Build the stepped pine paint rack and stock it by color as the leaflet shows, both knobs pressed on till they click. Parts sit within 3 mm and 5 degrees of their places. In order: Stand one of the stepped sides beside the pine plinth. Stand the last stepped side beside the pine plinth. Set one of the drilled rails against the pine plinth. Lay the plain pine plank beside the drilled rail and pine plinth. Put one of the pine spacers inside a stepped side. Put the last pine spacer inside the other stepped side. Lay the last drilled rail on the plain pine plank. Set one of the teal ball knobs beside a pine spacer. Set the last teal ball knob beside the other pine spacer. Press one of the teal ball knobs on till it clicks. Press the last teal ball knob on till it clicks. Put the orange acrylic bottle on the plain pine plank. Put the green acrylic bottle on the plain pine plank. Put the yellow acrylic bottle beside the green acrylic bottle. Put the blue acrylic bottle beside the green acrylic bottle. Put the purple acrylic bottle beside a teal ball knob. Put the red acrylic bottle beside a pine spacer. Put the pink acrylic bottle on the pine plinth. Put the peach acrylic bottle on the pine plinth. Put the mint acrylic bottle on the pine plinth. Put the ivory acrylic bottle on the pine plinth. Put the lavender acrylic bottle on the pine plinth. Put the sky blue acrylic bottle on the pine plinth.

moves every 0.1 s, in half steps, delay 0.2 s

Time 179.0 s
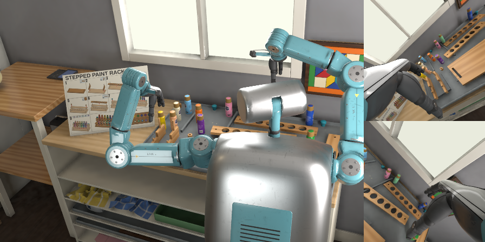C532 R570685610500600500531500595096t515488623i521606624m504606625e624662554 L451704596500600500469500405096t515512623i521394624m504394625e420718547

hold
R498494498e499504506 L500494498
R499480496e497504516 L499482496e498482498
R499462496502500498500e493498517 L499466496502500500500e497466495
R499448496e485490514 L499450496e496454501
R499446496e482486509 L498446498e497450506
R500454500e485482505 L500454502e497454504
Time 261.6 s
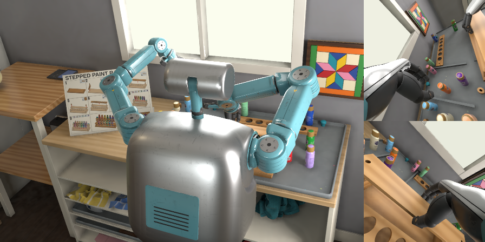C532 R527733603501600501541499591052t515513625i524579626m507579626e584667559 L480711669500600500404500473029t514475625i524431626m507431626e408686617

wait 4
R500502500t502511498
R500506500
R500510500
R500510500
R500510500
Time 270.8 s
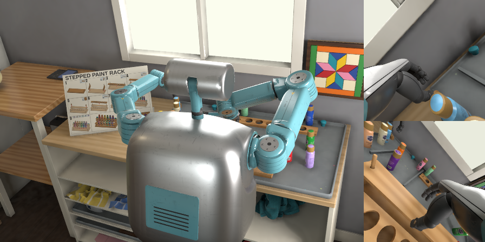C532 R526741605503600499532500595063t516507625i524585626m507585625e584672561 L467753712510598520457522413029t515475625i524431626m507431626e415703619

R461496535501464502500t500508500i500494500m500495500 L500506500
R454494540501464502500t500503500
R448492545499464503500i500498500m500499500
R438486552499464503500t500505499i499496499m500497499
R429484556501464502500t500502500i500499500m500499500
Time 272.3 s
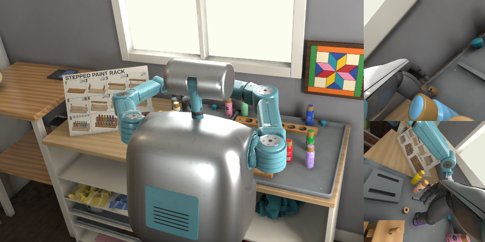C532 R482740638500600499439501579032t515523625i524570626m507570625e554691574 L466758712510597522460524411029t515475625i524431626m507431626e416706619

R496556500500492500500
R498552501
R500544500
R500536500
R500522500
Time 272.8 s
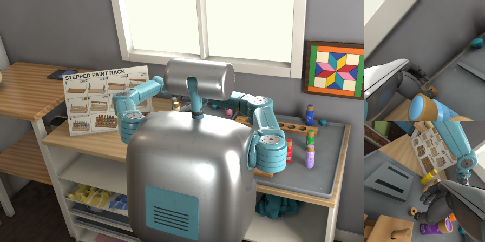C532 R480754639500600499428500569032t515523625i524570626m507570625e550701574 L466758712510597521460524411029t515475625i524431626m507431626e416706619

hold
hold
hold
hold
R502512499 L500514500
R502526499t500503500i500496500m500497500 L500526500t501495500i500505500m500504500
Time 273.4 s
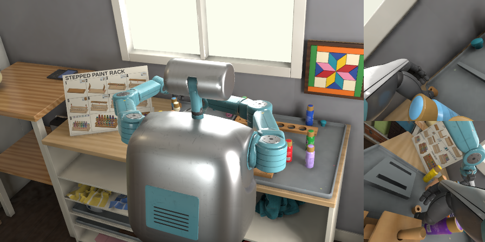C532 R480759639500600500428500569032t515523625i524570626m507570625e550704574 L466758712510597521460524411029t515475625i524431626m507431626e416706619

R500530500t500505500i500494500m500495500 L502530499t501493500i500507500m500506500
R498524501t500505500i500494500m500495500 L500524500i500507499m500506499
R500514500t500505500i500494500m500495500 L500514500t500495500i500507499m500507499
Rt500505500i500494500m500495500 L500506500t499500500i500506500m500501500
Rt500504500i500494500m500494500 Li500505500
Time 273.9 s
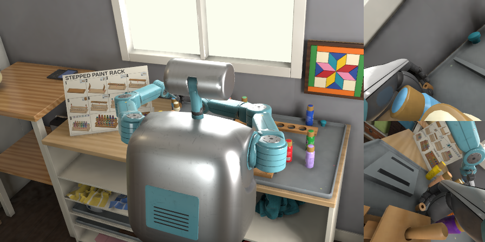C532 R480765639500600499428500570022t515528625i524564626m507565625e549707573 L466764712510597521460524411017t515469625i524438626m507436626e417709619

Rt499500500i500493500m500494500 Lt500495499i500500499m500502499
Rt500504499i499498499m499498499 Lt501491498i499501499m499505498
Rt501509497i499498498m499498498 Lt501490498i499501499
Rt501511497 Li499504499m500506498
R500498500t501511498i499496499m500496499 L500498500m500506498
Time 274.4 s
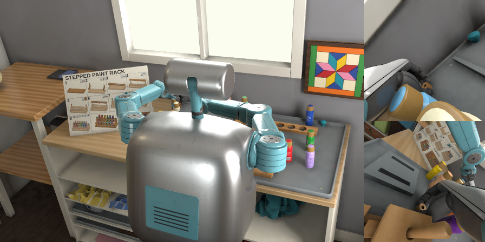C532 R480765639500600500428500569015t515529625i524558626m506560626e549707573 L466764712510597521460524411014t515468625i524440626m506437626e417709619

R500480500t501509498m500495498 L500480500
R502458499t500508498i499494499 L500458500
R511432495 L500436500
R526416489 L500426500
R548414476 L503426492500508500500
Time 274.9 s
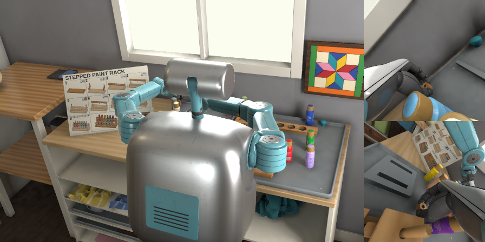C532 R480759639500600500428500569014t515531625i524559626m506561625e550705574 L466759712510597522460524411014t515468625i523441625m506438625e416707619

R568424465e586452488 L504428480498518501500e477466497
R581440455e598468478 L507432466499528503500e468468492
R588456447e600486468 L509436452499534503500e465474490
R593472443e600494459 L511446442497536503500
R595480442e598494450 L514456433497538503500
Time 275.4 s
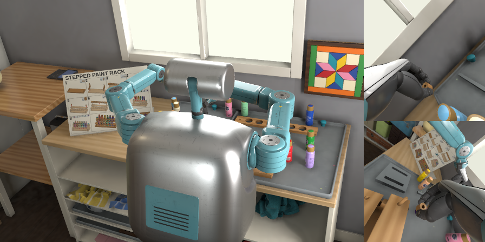C532 R496739630500600500428500570014t515531625i524559626m506561625e569694571 L468740707512597520447523418014t515468625i523441625m506438625e410699618

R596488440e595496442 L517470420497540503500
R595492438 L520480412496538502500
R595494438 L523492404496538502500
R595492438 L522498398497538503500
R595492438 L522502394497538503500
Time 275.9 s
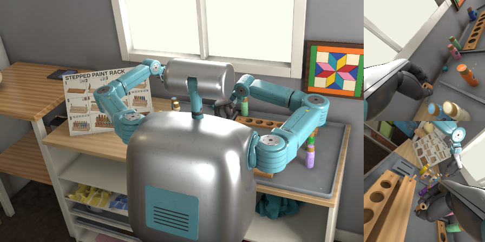C532 R521735615500600500428499570014t515531625i524559626m506561625e594693558 L472731687515598514422520440013t515468625i523441625m506438625e400696614

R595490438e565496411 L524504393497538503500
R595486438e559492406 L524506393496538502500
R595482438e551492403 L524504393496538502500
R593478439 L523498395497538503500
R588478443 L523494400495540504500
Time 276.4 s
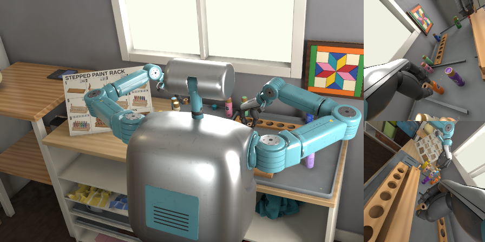C532 R546731599500600500428500570014t515531625i524559626m506561625e613693535 L478731659515599508406517470013t515468625i523441625m506438625e391696608

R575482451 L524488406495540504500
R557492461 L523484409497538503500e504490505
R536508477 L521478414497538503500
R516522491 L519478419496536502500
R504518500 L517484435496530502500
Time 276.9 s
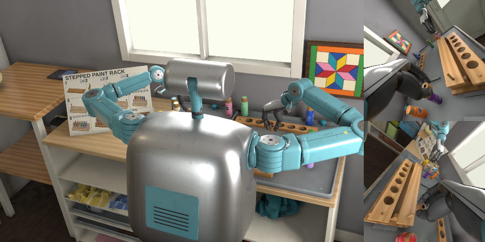C532 R565727586500600500428500570014t515531625i524559626m506561625e621692513 L484728633513599501401513504013t515468625i523441625m506438625e390695607

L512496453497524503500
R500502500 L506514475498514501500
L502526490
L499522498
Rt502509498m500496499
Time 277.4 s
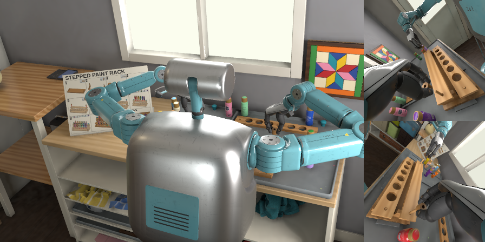C532 R566730585500600500428500569014t515531625i524559626m506561625e621694511 L487727620512599497404512524013t515468625i523441625m506438625e393695609

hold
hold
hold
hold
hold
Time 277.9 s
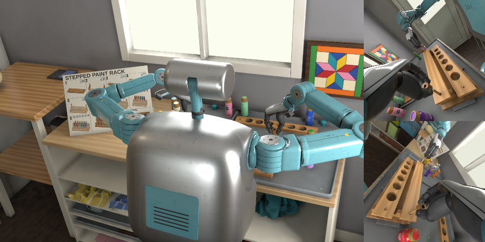C532 R566730585500600500428500569014t515531625i524559626m506561626e621694511 L487729620512599497404512524013t515468625i523441625m506438625e392696609

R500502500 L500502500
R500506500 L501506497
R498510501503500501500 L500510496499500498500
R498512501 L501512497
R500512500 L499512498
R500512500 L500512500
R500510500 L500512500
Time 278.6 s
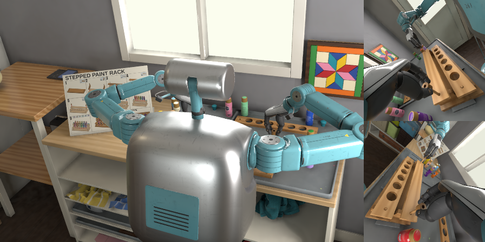C532 R566732586499600501428499569014t515531625i524559626m506561626e622695510 L487731619513599496404513524013t515468625i523441625m506438625e392697608

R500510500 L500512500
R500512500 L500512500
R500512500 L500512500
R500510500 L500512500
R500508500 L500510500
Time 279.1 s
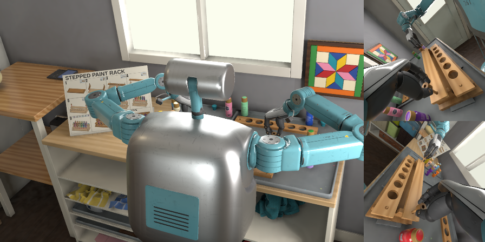C532 R566735586499600501428499569014t515531625i524559626m506561626e622696510 L487734619513599496404513524013t515468625i523441625m506438625e392698608

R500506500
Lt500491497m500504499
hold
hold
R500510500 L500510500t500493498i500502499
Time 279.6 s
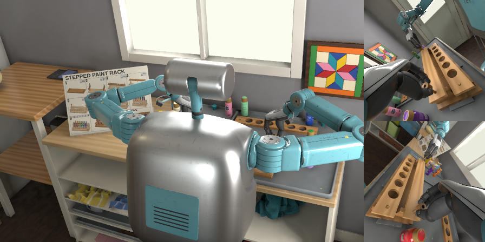C532 R566737586499600501428499569014t515531625i524559626m506561626e622697509 L487736619512599496404513524013t515468625i523441625m506438626e392699608

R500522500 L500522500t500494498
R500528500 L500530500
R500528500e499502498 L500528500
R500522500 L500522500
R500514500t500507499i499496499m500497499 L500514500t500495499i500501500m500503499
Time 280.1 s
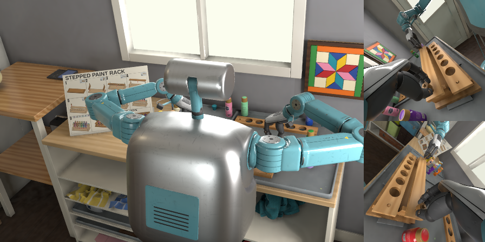C532 R566741586499600501428499569014t515531625i524559626m506561626e621698509 L487741619512599496404513524014t515468624i524441625m507438626e392700608

Rt500502500i500499500m500499500 Lt500498500m500501500
Rt500499500i500501500m500501500 Lt500501500i500499500m500499500
R500498500i500501500m500501500 Lt500501500
R500494500t500498500i500502500m500502500 L500496500t500502500i500498500m500498500
R500480500t500498500i500503500m500503500 L500482500t500502500i500497500m500497500
